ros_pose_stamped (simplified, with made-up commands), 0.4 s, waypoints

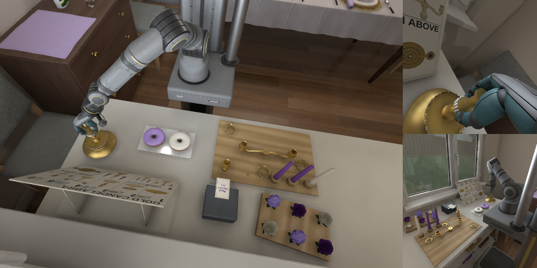R 414 -358 885, 0 2 -100, 35 -94 -2, 25, tips 13 20 105, 17 58 105, 3 57 105. Base. Camera 775 109 1597, -52 -3 -86, -15 99 5
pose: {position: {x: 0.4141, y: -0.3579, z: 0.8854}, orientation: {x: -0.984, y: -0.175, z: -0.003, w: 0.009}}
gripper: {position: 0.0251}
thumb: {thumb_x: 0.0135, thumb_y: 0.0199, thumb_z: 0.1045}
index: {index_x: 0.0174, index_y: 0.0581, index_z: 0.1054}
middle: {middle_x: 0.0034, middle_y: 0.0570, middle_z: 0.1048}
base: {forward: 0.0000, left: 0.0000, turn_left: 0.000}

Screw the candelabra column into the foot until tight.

pose: {position: {x: 0.4164, y: -0.3581, z: 0.8863}, orientation: {x: -0.975, y: 0.224, z: 0.002, w: 0.002}}
gripper: {position: 0.0109}
thumb: {thumb_x: 0.0148, thumb_y: 0.0362, thumb_z: 0.1004}
index: {index_x: 0.0172, index_y: 0.0484, index_z: 0.1029}
middle: {middle_x: 0.0036, middle_y: 0.0519, middle_z: 0.1032}
base: {forward: 0.0002, left: -0.0003, turn_left: 0.000}
